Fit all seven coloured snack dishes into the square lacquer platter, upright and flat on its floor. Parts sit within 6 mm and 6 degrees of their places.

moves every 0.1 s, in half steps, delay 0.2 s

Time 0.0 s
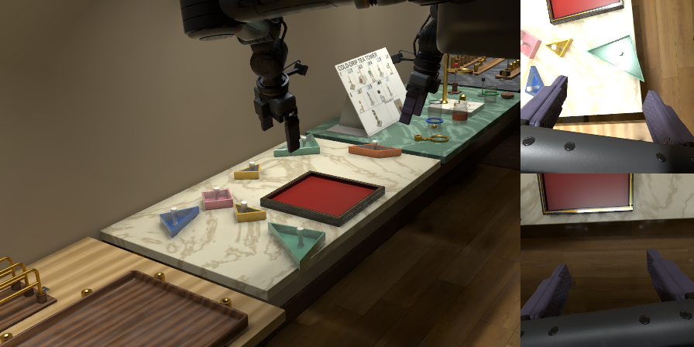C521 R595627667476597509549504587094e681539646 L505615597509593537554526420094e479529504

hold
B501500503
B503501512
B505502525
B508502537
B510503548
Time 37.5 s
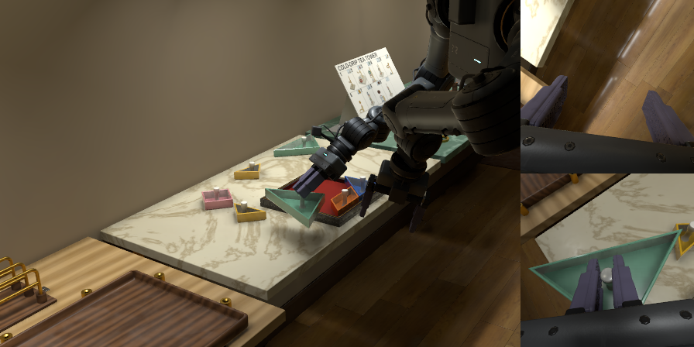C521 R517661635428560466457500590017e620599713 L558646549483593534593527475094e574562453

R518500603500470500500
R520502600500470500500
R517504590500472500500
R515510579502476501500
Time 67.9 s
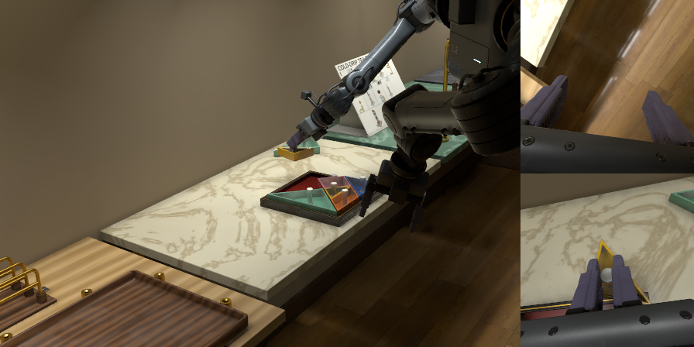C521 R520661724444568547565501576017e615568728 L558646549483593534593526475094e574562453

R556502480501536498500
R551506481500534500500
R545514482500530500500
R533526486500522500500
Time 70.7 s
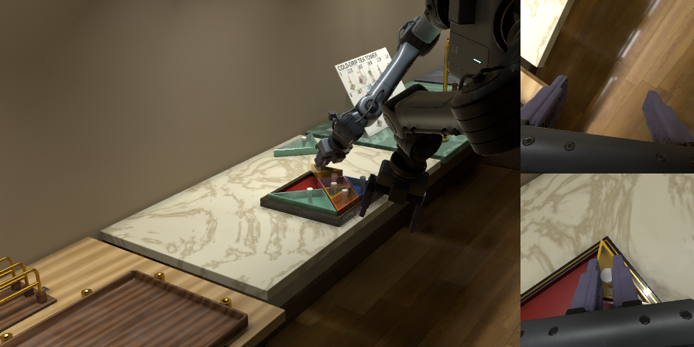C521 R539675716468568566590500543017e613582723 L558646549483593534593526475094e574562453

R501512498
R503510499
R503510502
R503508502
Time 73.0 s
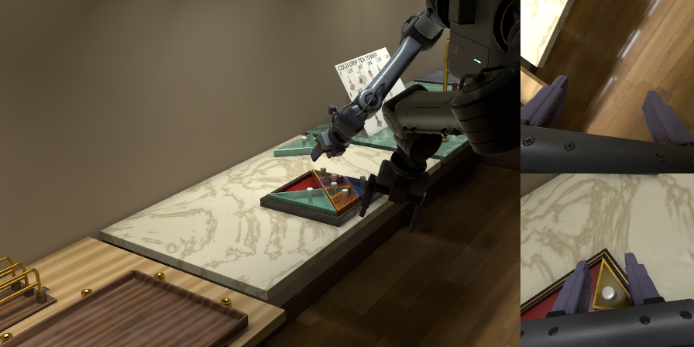C521 R539668725466567566589500545044e618574726 L558646549483593534593527475094e574562453

R490492599505490503500e486446514
R488496598505490503500
R488498598503490502500e497476505
R491502597503490502500e512494501
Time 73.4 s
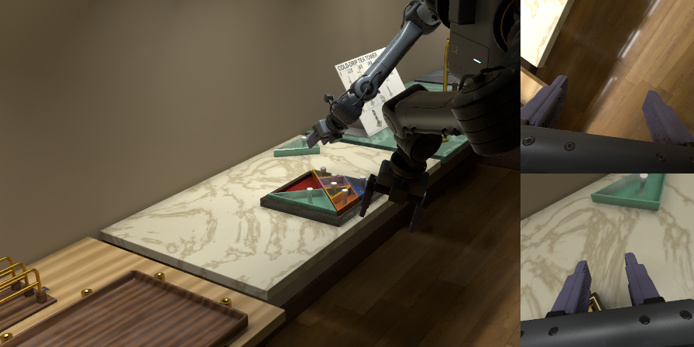C521 R537666746460564565585500552044e617563729 L558646549483593534593527475094e574562453

R494506597505490503500e506504499
R491508597505490503500
R488510595503490502500
R489516596502490504500
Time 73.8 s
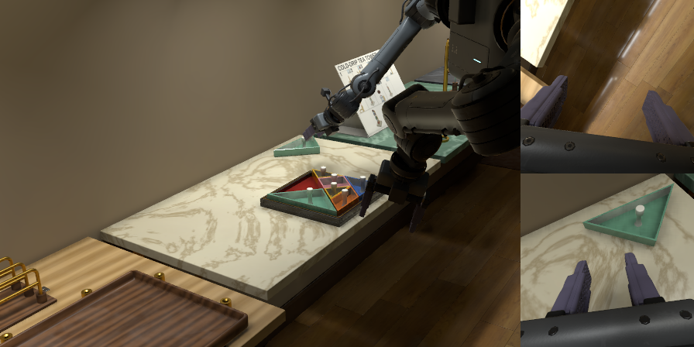C521 R535667768454562564581500559044e617563729 L558646549483593534593526475094e574562453

R493520594502490504500
R494520585503492502500
R492518574503492502500
R493518558503494502500
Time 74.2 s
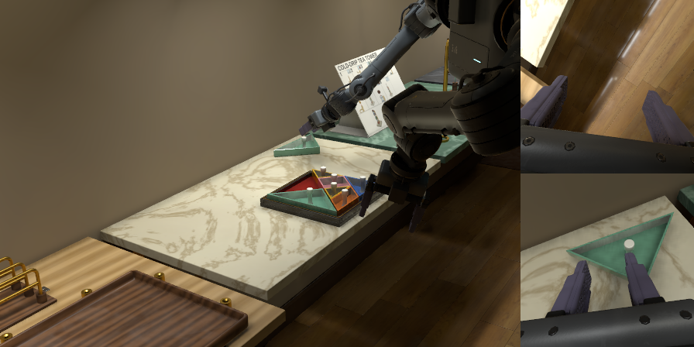C521 R533670789448559561576500565044e617574727 L558646549483593534593526475094e574562453

R498514539502496501500
R500508519
hold
hold
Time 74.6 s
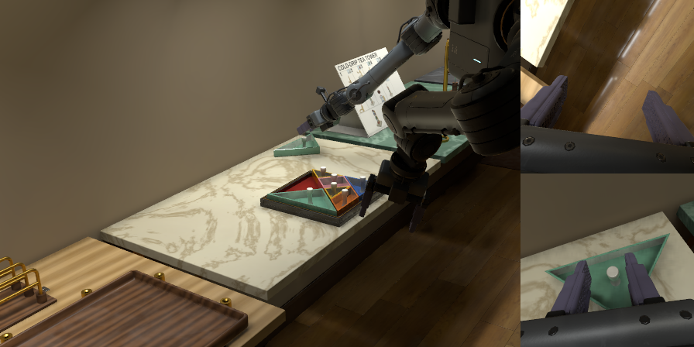C521 R532673800445558560574500568044e614582723 L558646549483593534593526475094e574562453

hold
R494512506
R490524512
R490532508
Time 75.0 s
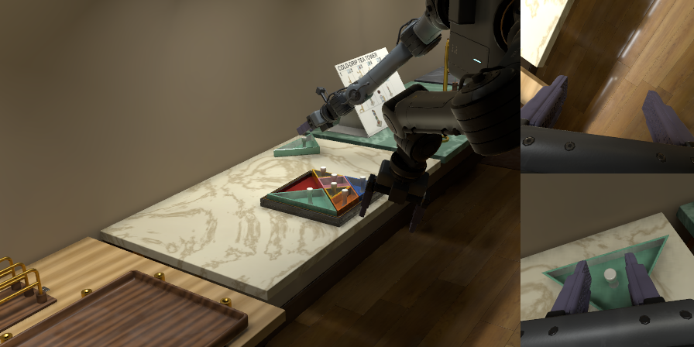C521 R531674801445558560574500568044e613583723 L558646549483593534593526475094e574562453

R492530504502500501460
R496524502502500501460
R499516502500500500460
R499508502
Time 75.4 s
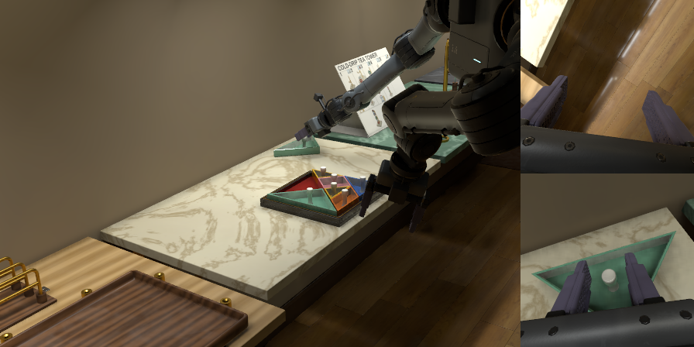C521 R529681802444557560574500568044e608591718 L558646549483593534593526475094e574562453

R499502502
R500502500500500500470
hold
hold
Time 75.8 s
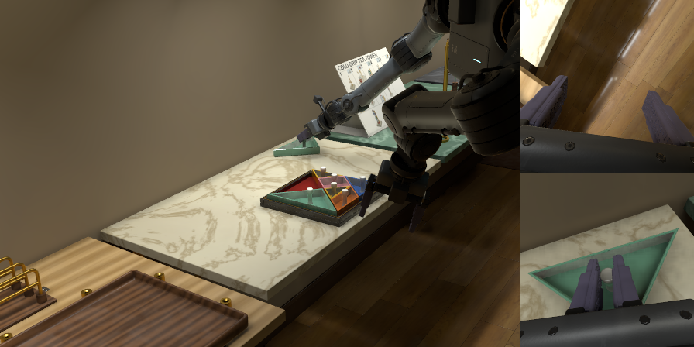C521 R529682802445557560574500568017e606592717 L558646549483593534593527475094e574562453

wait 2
R503480499
R501454498
R499426497
R497414483
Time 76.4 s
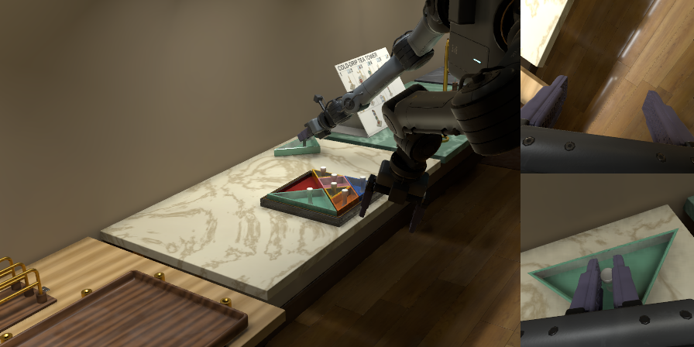C521 R530676802445558560574500568017e610588720 L558646549483593534593526475094e574562453

R493426450
R489446419e485384533
R490472400e457398522
R490488392500498500500e441420509
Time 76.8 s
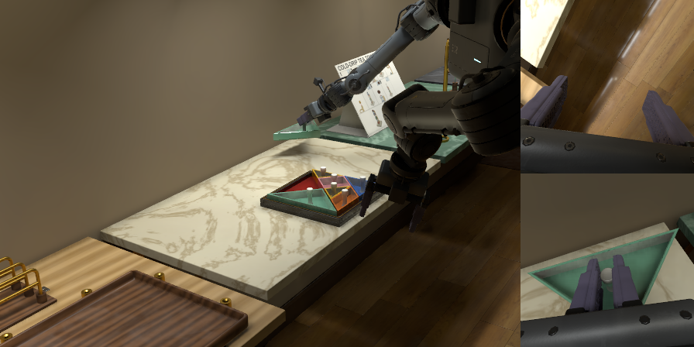C521 R528661789445558560574500568017e613564729 L558646549483593534593526475094e574562453

R493498395e451448501
R493498397e472472498
R495500399e493494500
R493498397499498502500
